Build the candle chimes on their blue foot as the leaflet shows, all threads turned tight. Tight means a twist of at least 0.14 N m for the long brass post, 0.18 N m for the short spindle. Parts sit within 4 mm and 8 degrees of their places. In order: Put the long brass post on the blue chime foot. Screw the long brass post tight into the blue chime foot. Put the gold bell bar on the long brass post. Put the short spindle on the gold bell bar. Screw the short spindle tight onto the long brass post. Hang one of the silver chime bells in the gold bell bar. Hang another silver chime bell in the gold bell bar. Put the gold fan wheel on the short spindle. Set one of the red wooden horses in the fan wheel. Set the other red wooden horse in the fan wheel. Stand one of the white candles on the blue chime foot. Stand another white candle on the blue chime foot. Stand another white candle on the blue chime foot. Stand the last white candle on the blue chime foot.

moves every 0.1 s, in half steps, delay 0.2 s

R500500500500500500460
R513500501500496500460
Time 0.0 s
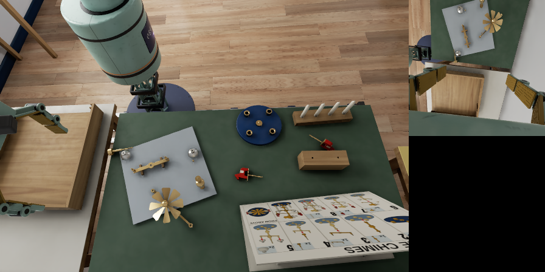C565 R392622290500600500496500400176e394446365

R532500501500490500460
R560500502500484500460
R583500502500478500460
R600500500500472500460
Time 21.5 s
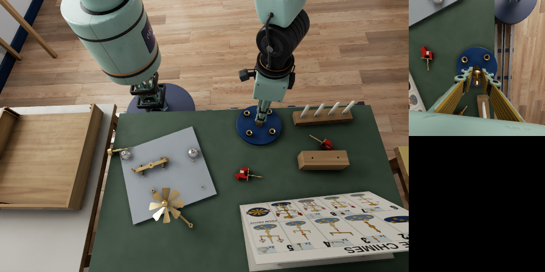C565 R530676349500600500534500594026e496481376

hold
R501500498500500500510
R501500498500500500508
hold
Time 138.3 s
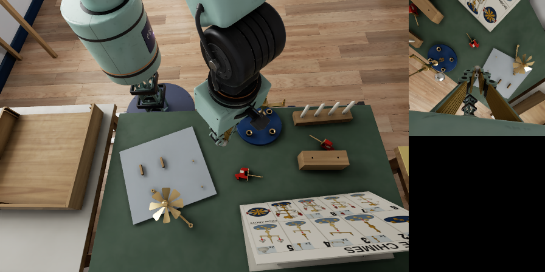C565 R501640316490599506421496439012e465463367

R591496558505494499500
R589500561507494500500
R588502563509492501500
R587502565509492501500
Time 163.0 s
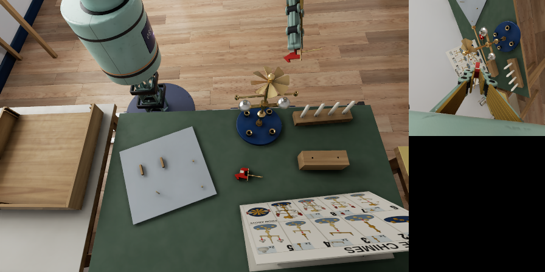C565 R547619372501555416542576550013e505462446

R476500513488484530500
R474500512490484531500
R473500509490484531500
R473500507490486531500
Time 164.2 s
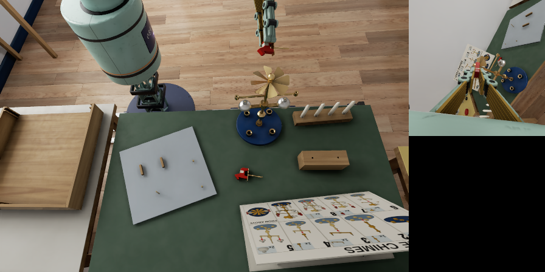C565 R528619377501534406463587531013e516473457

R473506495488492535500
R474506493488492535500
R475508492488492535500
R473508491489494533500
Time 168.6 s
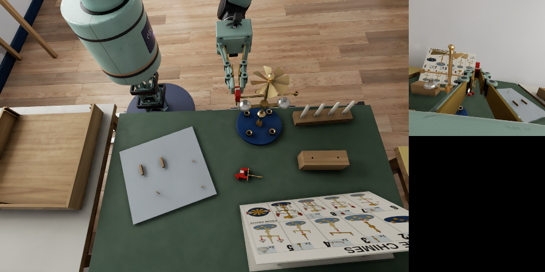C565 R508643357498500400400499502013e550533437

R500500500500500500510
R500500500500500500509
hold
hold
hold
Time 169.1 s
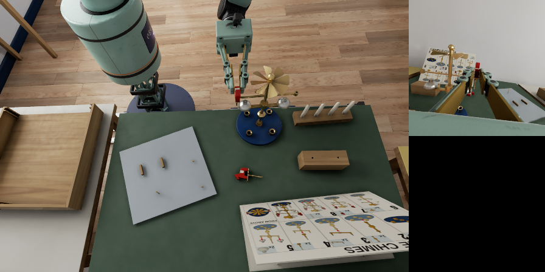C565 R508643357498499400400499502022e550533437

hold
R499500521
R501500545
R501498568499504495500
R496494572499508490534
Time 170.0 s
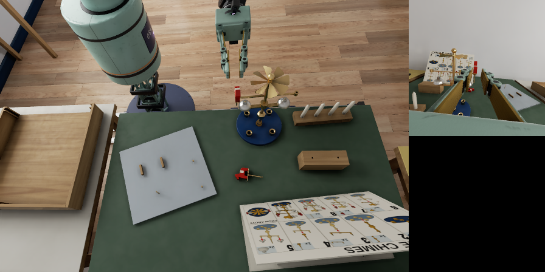C565 R507642373491498400401510509042e550530459

R486482508493524470500
R485484505494524471500
R485482502494522471500
R488484500493522473500
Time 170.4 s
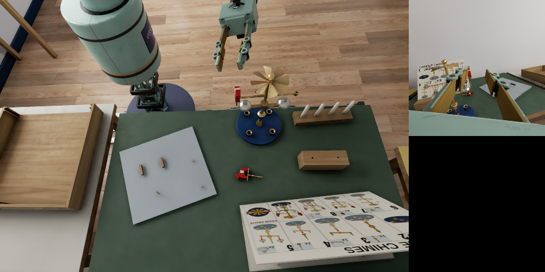C565 R504638376474498404409533524056e547522458

R490486496492522474500
R491486495493520477500
R493488493495518481500
R494490491494516482500
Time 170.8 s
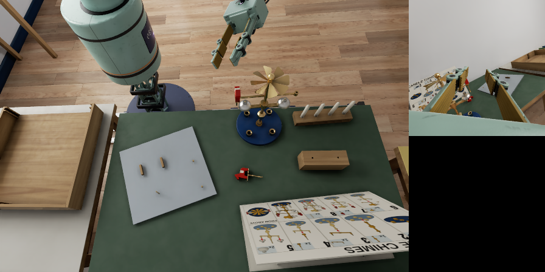C565 R501634376458500409423552536056e544515452

R494490491495518481500
R492490490495520478500
R492488490494520475500
R493486489495522474500
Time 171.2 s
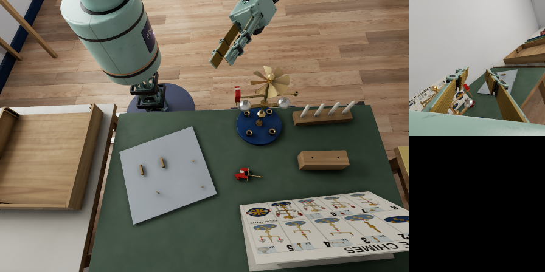C565 R499632374446505416437564544056e541509444

R491486488495524474500
R491486488495526474500
R490486489495526474500
R490486489495524474500
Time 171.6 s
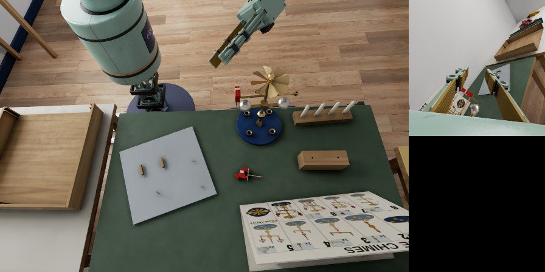C565 R497629372434514426460577550056e535500435

R491486488494524475500
R493486489493526477500
R491486488493528477500
R490486489495528478500
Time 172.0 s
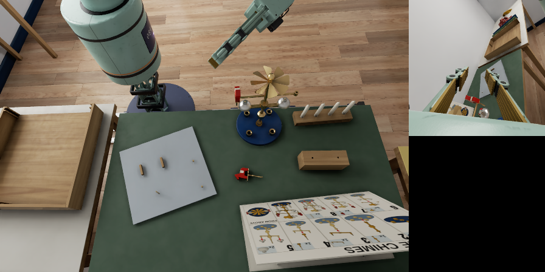C565 R496626369424525439486584552056e527490426

R491486488495528478500
R493486489494530480500
R492488490493532481500
R493488489492532483500
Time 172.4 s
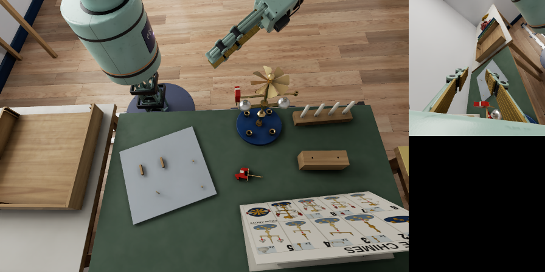C565 R494623367418536455512587548056e518482416

R491488488492530483500
R491488488492530483500
R491488488492532483500
R494490487492530486500
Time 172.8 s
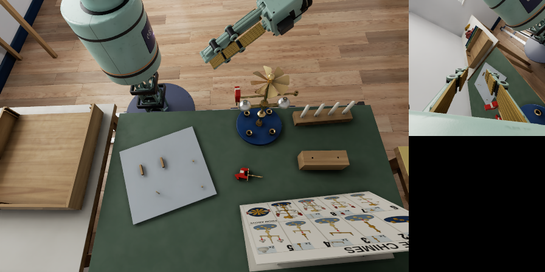C565 R492620364415545473534586537056e510477407

R496494491495520492500
hold
hold
hold
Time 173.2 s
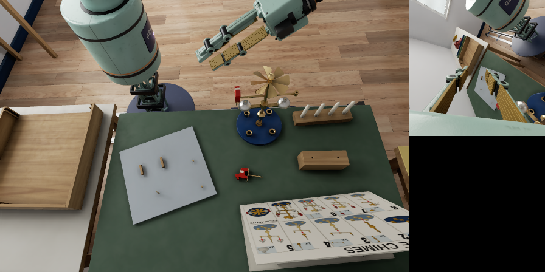C565 R491618362416552486548584526056e505474401

R497496493497512493500
R497494486492526486500
R495494481492534483500
R496496484492534486500
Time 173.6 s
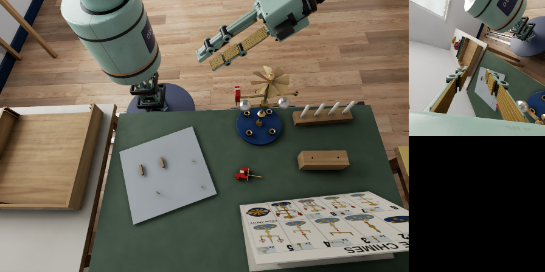C565 R491618361416554490551583521056e502473398

R496496479494534487500
R496498479494534487500
R496500479494534487500
R498500480494534487500
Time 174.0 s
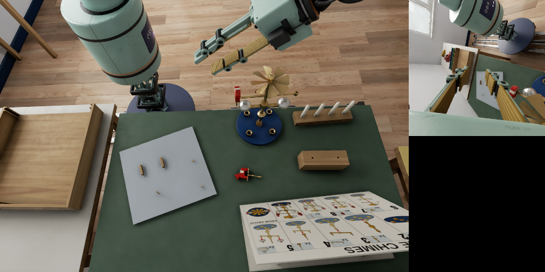C565 R490617357423563507563578501056e494470389

R499500478494534487500
R499500478494534487500
R499500478495536490500
R497500477496536491500
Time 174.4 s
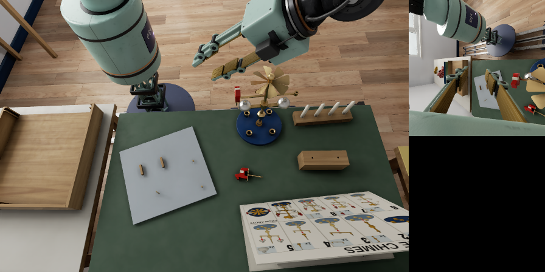C565 R490617353433570523568571480056e485468381

R497502477498536492500
R498500480498536492500
R500504481500536493500
R500506481501536494500
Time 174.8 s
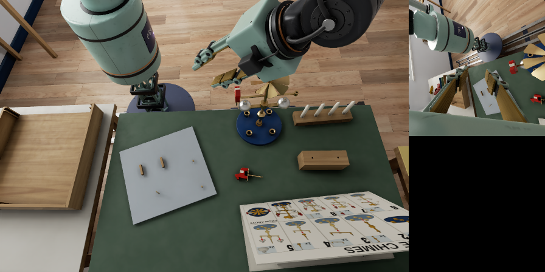C565 R489617348446575538564566460056e476467372

R501508479500536496500
R500508481500536496500
R500510484502538497500
R500514484502538497500
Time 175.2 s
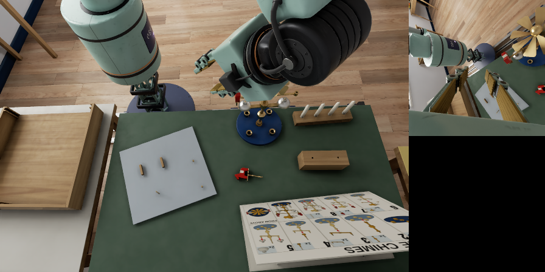C565 R490618344461577551553564444056e469469363

R502516485504536498500
R501516487504536498500
R502520485505538499500
R500520488505536499500
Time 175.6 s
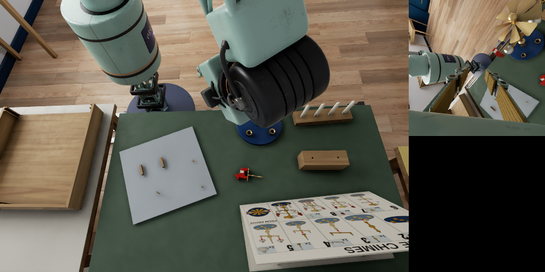C565 R490621340478576561536565433056e462472355

R503522488507536500500
R504522490509536501500
R503522488509536501500
R503520488509536501500
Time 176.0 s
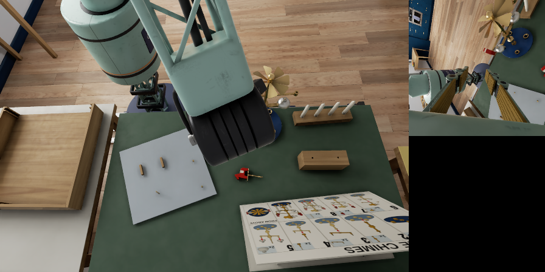C565 R491626337495573569516568429056e455476346

R503520488509536501500
R503522488511536502500
R503522488512536503500
R501522487511536505500
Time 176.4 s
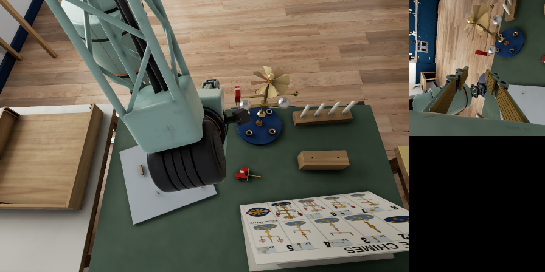C565 R491631335513567573496574433056e449481338

R503522488511536505500
R502520489511534505500
R503522488511534505500
R503522488513534506500
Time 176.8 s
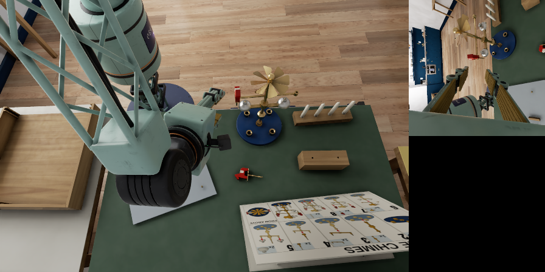C565 R492635332530561573476579444056e442486331

R503520488514534504500
R501520487514534504500
R501522487516534505500
R503522488517532506500
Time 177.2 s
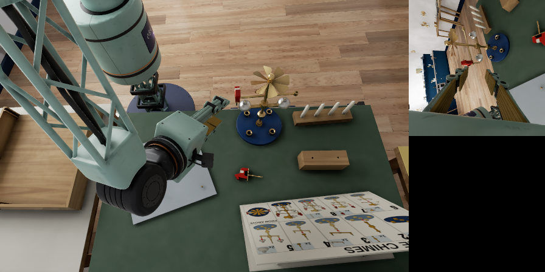C565 R493640329546555570460583461056e435491325

R504522486517532506500
R503522488518532504500
R502522489518532504500
R501522487517532506500
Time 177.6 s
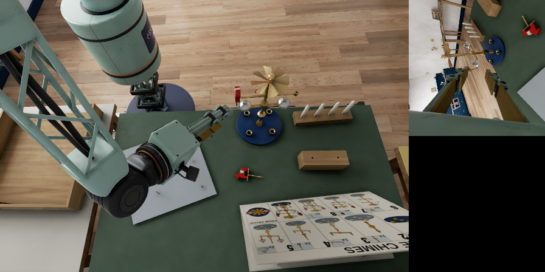C565 R493645327560548564449585483056e430498319

R501522487519530507500
R504522486519530507500
R504522486519530507500
R502522489521530508500
